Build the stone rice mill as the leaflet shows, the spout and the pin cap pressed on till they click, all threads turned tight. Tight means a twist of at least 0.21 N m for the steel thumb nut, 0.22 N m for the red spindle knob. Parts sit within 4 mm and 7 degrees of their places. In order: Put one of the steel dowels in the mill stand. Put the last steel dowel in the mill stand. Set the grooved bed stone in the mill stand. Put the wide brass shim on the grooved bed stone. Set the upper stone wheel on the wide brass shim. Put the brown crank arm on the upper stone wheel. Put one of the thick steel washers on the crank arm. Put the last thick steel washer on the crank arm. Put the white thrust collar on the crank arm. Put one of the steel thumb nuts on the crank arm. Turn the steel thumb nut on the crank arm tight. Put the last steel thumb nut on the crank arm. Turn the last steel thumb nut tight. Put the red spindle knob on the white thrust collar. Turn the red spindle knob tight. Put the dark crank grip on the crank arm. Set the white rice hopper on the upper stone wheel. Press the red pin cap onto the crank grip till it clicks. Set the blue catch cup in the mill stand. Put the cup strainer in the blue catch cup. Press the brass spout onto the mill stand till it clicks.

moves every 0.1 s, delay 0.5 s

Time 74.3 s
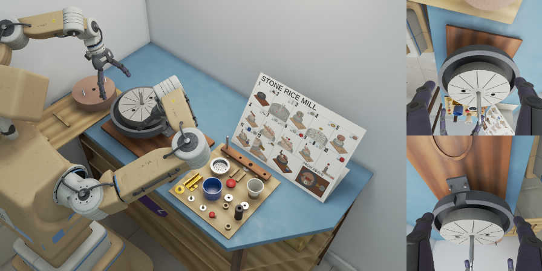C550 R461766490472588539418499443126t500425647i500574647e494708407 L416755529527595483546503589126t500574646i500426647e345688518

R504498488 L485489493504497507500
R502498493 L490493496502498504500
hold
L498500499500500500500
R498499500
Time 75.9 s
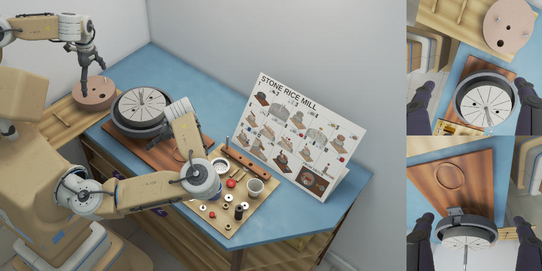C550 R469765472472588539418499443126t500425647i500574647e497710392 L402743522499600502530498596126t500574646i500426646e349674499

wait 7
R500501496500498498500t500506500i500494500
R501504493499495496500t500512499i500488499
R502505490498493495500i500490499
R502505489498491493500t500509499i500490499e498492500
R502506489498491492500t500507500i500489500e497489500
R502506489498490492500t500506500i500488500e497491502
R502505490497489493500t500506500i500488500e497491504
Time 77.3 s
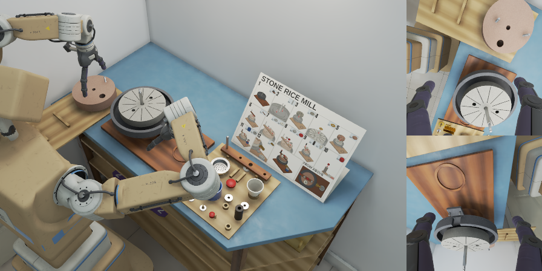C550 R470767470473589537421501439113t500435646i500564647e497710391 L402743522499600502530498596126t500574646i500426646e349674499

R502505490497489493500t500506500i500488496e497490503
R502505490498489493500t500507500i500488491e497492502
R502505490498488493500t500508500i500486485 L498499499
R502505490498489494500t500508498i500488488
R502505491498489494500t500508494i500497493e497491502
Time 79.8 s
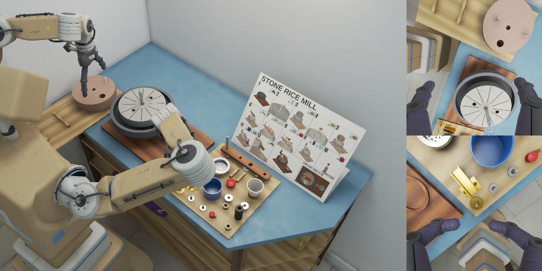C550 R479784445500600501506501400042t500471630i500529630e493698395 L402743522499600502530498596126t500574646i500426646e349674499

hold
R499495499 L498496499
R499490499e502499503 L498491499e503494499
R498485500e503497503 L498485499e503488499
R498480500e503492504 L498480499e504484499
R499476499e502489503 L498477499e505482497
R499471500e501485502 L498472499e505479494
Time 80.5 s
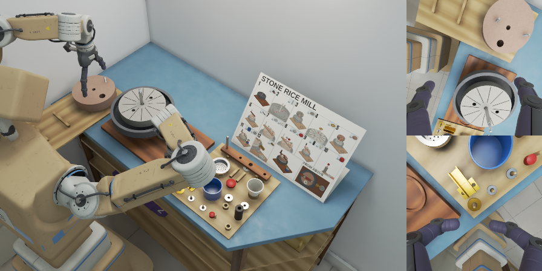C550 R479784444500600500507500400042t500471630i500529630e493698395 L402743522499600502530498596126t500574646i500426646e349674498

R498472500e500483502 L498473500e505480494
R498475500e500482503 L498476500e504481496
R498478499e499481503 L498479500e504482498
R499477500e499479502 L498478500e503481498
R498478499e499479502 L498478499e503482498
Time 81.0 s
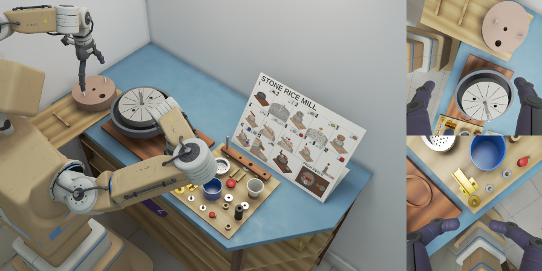C550 R479775444500600500507500400042t500471630i500529630e495693395 L402733522499600502530498596126t500574646i500426646e350664497

R498478499e499479502 L498478499e503481499
R498478499e499479502 L498479499e503481499
R499477500e499479502 L498478499e503481498
R499477500e499480502 L498478499e504482498
R498477500e499480502 L498478499e504482498
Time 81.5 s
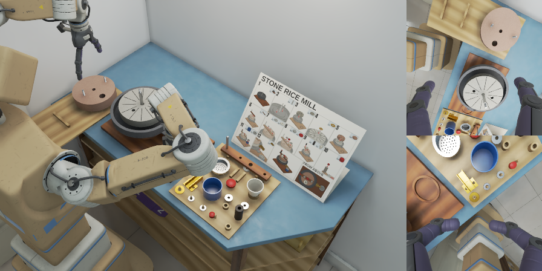C550 R479761445500600500507500400042t500471630i500529630e494683395 L402720522499600502530498596126t500574646i500426646e350653495

R498478500e499480502 L498479499e503482499
R498479499e499480502 L497479500e503482499
R499480499e500481502 L497480500e503482500
R499478500e500479502 L498479499e503481499
R498477500e499479503 L498479499e503481499
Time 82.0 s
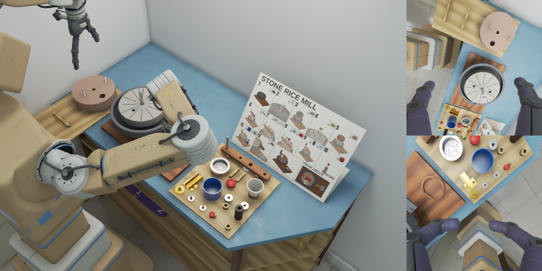C550 R479750445500600500507500400042t500471630i500529630e494671395 L402708522499600502530498596126t500574646i500426646e351642495

R498477499e499479503 L498479499e503481499
R498480499e500480503 L498481499e502481502
R498486499e501484503 L497486499e502484504
R499491500 L497492500e502492503
hold
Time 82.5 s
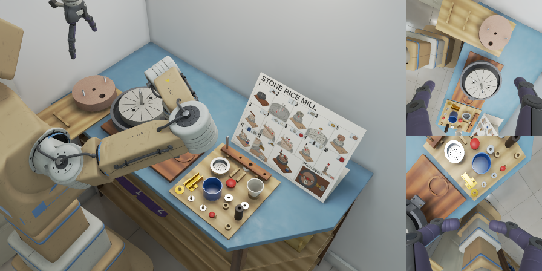C550 R479740445500600500507500400042t500471630i500529630e494660395 L402699522499600502529498596126t500574646i500426646e351631494

hold
hold
hold
hold
R498511500e500502504
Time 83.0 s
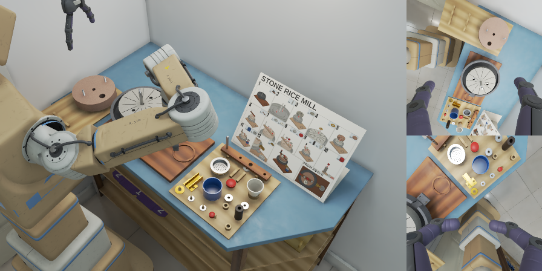C550 R479733445500600500507500400042t500471630i500529630e494654395 L402692522499600502530498596126t500574646i500426646e351624496

R498525500e499502507
R498538499e501509509
R498545499e503518511
R498550499e504526512
R499550499500500499500e504533512
R498551499e503535512
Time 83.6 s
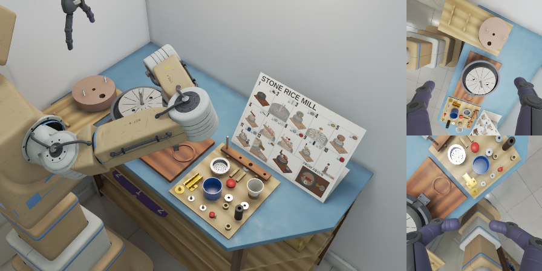C550 R479737445500600500507500400042t500471630i500529630e494654396 L402692522499600502530498596126t500574646i500426646e350624496

R498550499e501533511
R498551499e498532512
R499550499
R499543499
R499538499e496531504
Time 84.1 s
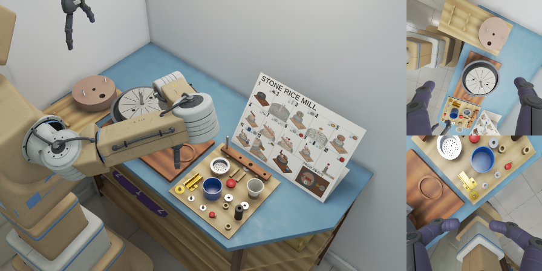C550 R479762445500600499507499400042t500471630i500529630e495668402 L402692522499600502530498596126t500574646i500426646e350624496

R499527499e497524500
R499519499
R498508499
R498501500
hold
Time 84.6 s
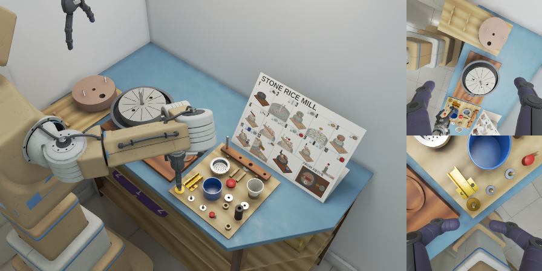C550 R479788444500600499507499400042t500471630i500529630e494684407 L402692522499600502530498596126t500574646i500426646e350625495

hold
R498505500
R498513500
R498517500
R499516500
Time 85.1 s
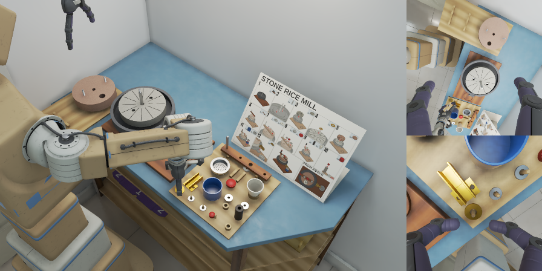C550 R479796444500600500507500400042t500471630i500529630e493688407 L402692522499600502530498596126t500574646i500426646e350624496

R498513500
R498509500
R499504500
hold
hold
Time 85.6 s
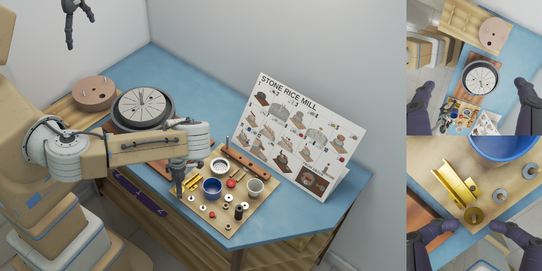C550 R479803445500600500507500400042t500471630i500529630e492693409 L402692522499600502530498596126t500574646i500426646e350624496

hold
hold
R499499499
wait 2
Ri500500501
R499499500
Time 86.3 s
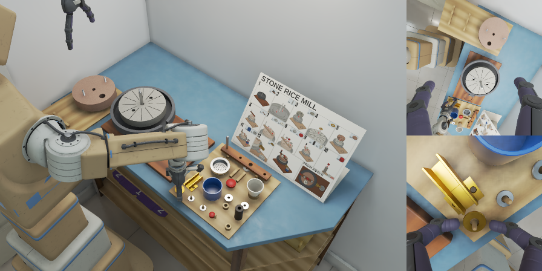C550 R479806444500600500507500400042t500471630i500529630e491695410 L402692522499600502530498596126t500574646i500426646e350624496

Rt500507500i500496500
Rt500506500i500495500
hold
R498499499i500496500
Rt500501501i500496501
Rt500497500i500500501
Rt500499499i500497499
R499500500t500501499i500496498
Rt500504499i500495498
Ri500495499
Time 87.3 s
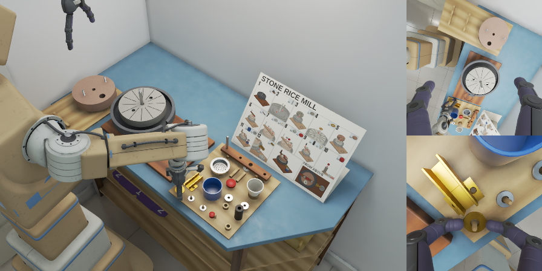C550 R479806445500600500507500400031t500476630i500524630e491695410 L402692522499600502530498596126t500574646i500426646e351624496

hold
hold
R499498499
hold
hold
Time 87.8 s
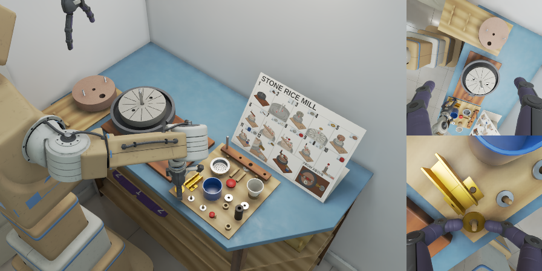C550 R479806444500600500507500400030t500476629i500522630e491695410 L402692522499600502530498596126t500574646i500426646e350624496

R499498500
hold
R498497500
R498494499
R499491499
R499485500
R499478502
R498470509
R498462518
R498460528500501500500
R498461535
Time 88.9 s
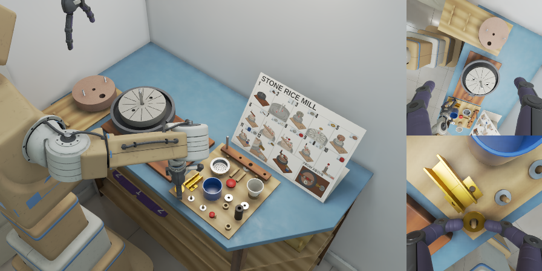C550 R479803444500600500507500400030t500476630i500522630e492693409 L402692522499600502530498596126t500574646i500426646e350624496

R498461539499501500500
R498462539499501500500
R498462538
R497461538500501500500
R497460537
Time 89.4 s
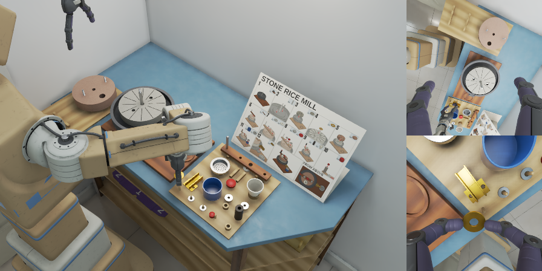C550 R479786453500600501506500400030t500476630i500522630e492683414 L402692522499600502530498596126t500574646i500426646e350624496

R498460538500501499500
R498461537500501499500e470477532
R497463536500501500500e465476532
R498465533
R498471528500501499500
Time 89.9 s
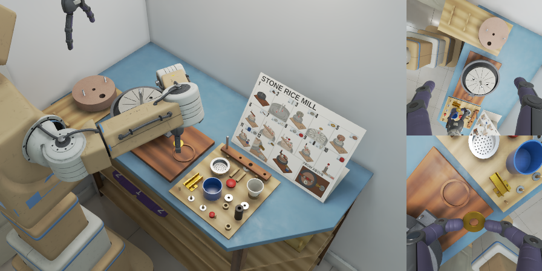C550 R478767474500600500505500400030t500476630i500522630e484672428 L402692522499600502530498596126t500574646i500426646e350624496

R498480520
R498486513
R499492505
hold
hold
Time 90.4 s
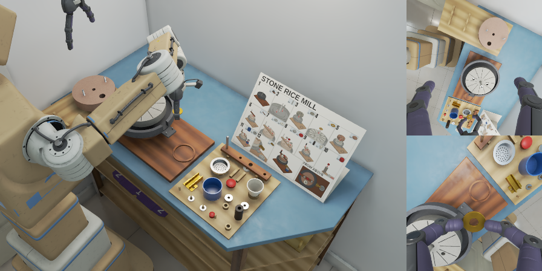C550 R478748493500600499503499400030t500476630i500522630e467662443 L402692522499600502530498596126t500574646i500426646e350624495

hold
hold
hold
R498500496
R498500495
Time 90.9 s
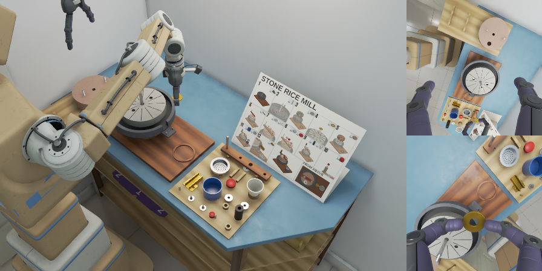C550 R478743498501600499503499400030t500476630i500522630e461662447 L402692522499600502530498596126t500574646i500426646e350624495

hold
hold
hold
B499500503
B497498513
B493496528
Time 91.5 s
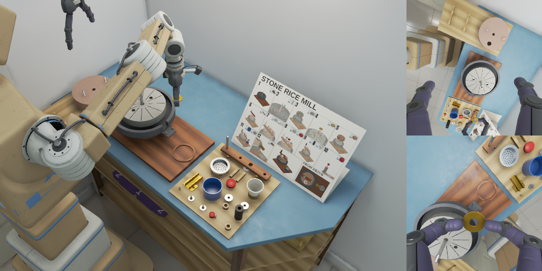C550 R478744498501600499503499400030t500476630i500522630e462662446 L402692522499600502530498596126t500574646i500426646e350624495

B490493544
B487491558
B485490567
R498499497 B483490570
B484490568
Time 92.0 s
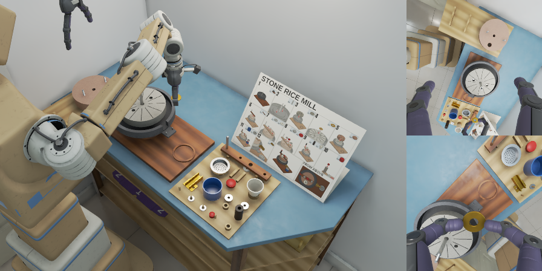C550 R474744502501600499508499400030t500476630i500522630e461662448 L397692522499600502524498597126t500574646i500426646e347624493

B485490563
B488492552
B491495538
B495497522
hold
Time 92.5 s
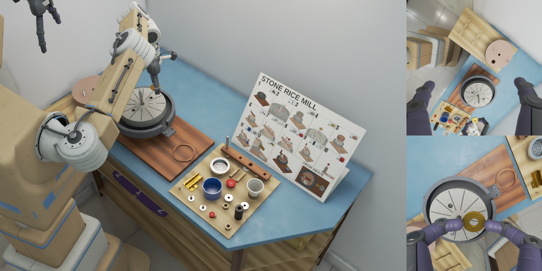C550 R453744515501600499530499405030t500476630i500522630e451662461 L373692518499600502502498600126t500574646i500426646e331624478

hold
hold
hold
hold
hold
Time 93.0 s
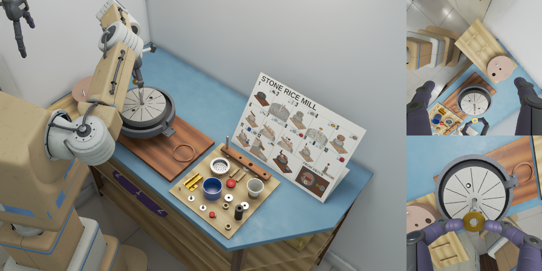C550 R441744520501600499541499409030t500476630i500522630e446662466 L361692514498600502490498600126t500574646i500426646e324625469

hold
hold
R500502497500490500500
R500505497500479500500
R501506497500470500500
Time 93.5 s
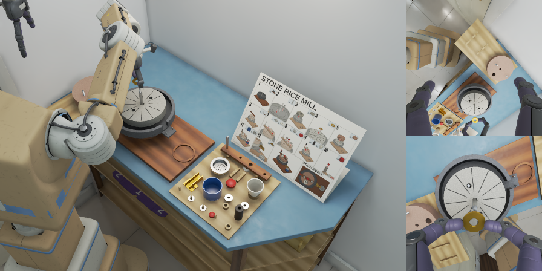C550 R441744520501600500541499409030t500476630i500522630e446662466 L362692514498600502491498600126t500574646i500426646e324624469

R501507497500465500500
R500507497500467501500
R500506498501473501500e501507501
R500506498501482500500
R500507497501491500500
R500505497500496500500
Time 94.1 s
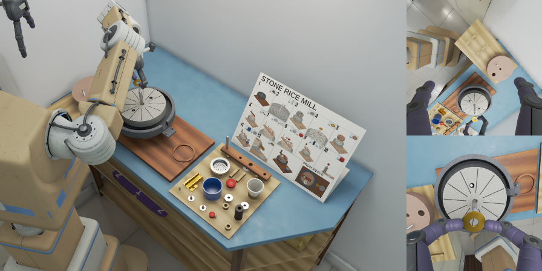C550 R442747520501600500573499432030t500476630i500522630e447661466 L362692514498600502491498600126t500574646i500426646e324624469

hold
hold
R499498498
hold
R499500497501500499500
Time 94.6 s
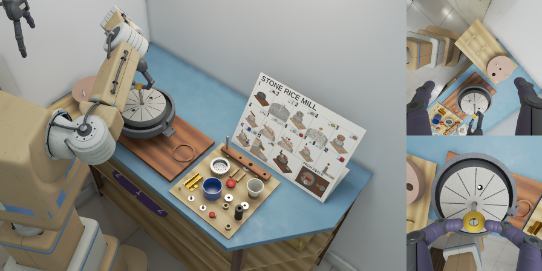C550 R442751520500600501590500456030t500476630i500522630e449663466 L362692514498600502491498600126t500574646i500426646e324624469

R499503497
R499504497
R499504498
R499504498
R499505497
R499505497
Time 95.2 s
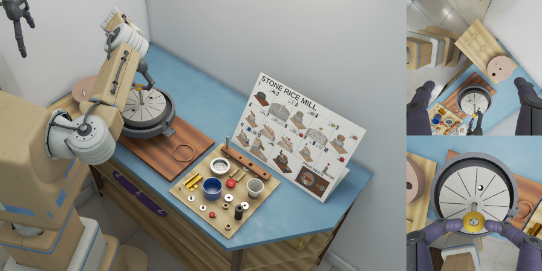C550 R442752520501600501590499457030t500476630i500522630e449664466 L362692514498600502491498600126t500574646i500426646e324624469

R499504498
R499504498501500500500
R499504498
R500504498
R500504498
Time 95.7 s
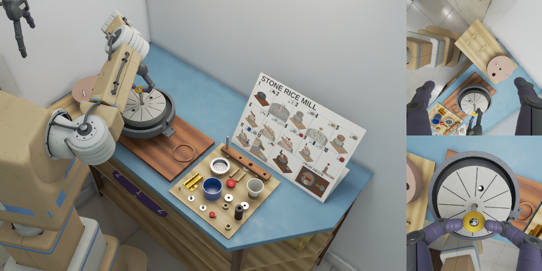C550 R442755520501600501590499457030t500476630i500522630e449666466 L362692514498600502491498600126t500574646i500426646e324624469

R499505497
R499504497
R499502498
hold
hold
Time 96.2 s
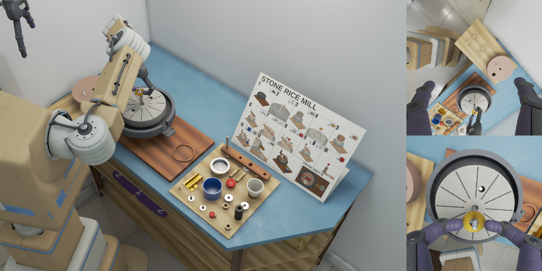C550 R442758520501600502590500457030t500476630i500522630e450667466 L362692514498600502491498600126t500574646i500426646e324624469

hold
hold
hold
R500497498
hold
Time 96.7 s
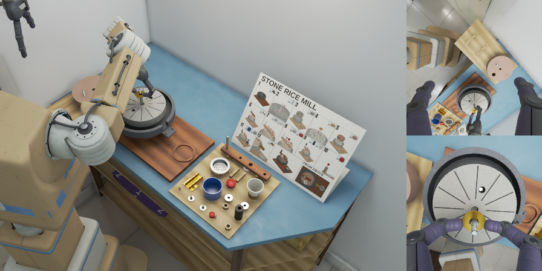C550 R442760520501600502590500457030t500476630i500522630e449669467 L362692514498600502491498600126t500574646i500426646e324624469

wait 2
R499508498
R499517498e493522503
R499521497
R499521497t500502500i500496499
R500518497t500502500
R500510497t500503502i500497502
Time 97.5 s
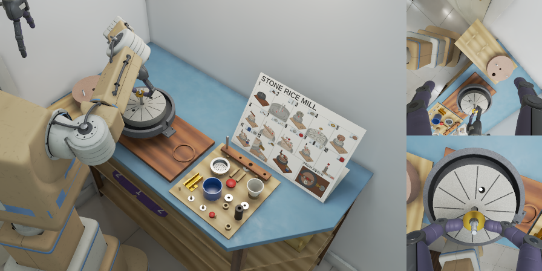C550 R442759520501600502590500456030t500476630i500522630e449669467 L362692514498600502491498600126t500574646i500426646e324624469

Rt500503501i500497502
Rt500504501i500497502
R499497498t500504500i500495500
R499491498t500504500i500495500
R499485497t500504500i500495500
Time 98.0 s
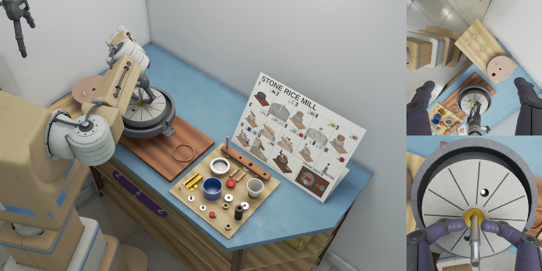C550 R442771520501600501590500456019t500481629i500516629e447678467 L362692514498600502491498600126t500574646i500426646e324625469

R499482497t500504500i500500499
R500483497t500499499i500498498
R500482498t500500498i500494496
R499482497t500502498i500493497
R499481497
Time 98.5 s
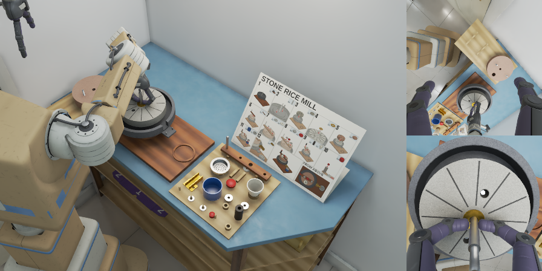C550 R442769520501600502590500457010t500486630i500512632e448676467 L362692514498600502491498600126t500574646i500426646e324625469

R499482497
R499482498
R499483498t500502499i500494497
R499484498t500502499
R498485497
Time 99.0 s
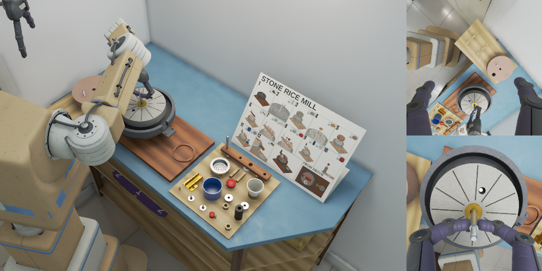C550 R442759520501600502590500456008t500486630i500511631e450670467 L362692514498600502491498600126t500574646i500426646e324625469

Rt500502500i500496499
hold
R500499498t500503502i500499503
Rt500504501i500499502
Rt500504501i500499501
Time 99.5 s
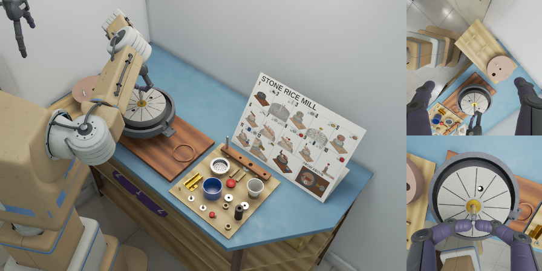C550 R442752520501600502590500457000t500489628i500506629e450664466 L362692514498600502491498600126t500574646i500426646e324625469

R499498497t500501499i500497499
R499491497t500502498i500495497
R499486498
R499488498i500496498
hold
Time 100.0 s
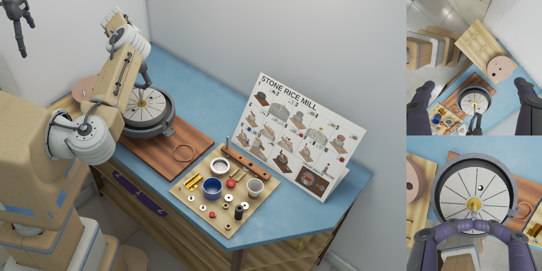C550 R442751520501600502590500457000t500492631i500505631e450664466 L362692514498600502491498600126t500574646i500426646e324625469

hold
Ri500497498
Rt500501499
Rt500494506i500505506
Rt500474516i500527517
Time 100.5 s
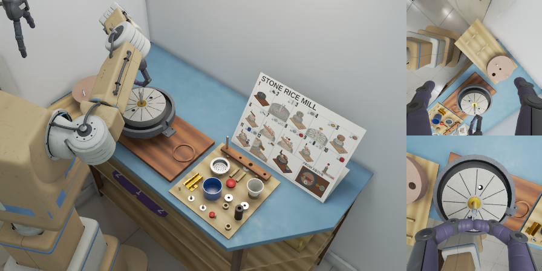C550 R442747520501600502590500457000t500492630i500505631e450662465 L362692514498600502491498600126t500574646i500426646e324625469

Rt500449517i500548518
Rt500448509i500559509
Rt500462499
Ri500522496
Ri500509497
Ri500505498
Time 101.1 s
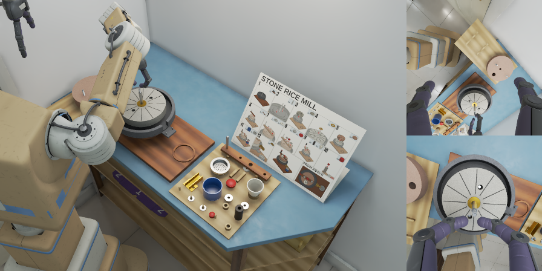C550 R442747520501600502590500457049t500464647i500529647e450662465 L362692514498600502491498600126t500574646i500426646e324625469

Rt500499500
R500498497t500499500
R502491498501505502500 L507502503501499497500
R504482499502513505500 L519506509503498493500
R507474501503522509500 L528509514505496488500
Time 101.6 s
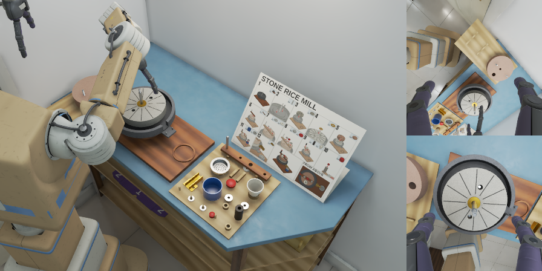C550 R442747520501600502590500457126t500427646i500573647e450662465 L362692514498600502491498600126t500574646i500426646e324625469

R509468501503529512500 L534511517506495484500
R509467500502533514500 L536511519506494482500
R508467501501535515500e522489488 L537512520506493481500
R508469501498535514500e515488489 L539512521506493481500
R507469500497535514500e511489491 L541513522506493480500
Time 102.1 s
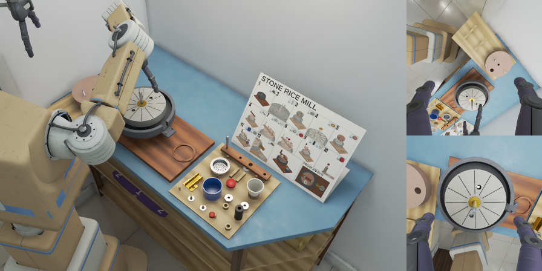C550 R444739521493600506577509437126t500425646i500574647e455659463 L371695519510599506486495599126t500574646i500426646e324628473

R507469501495535515500e510494492 L542513523505493480500
R507470501494534516500e508495493 L540512522504493480500
R507469502494533517500e506493494 L540512522504494479500
R507471501493529517500e505494494 L536512520504495480500
R506471500494526517500 L533511518504495481500
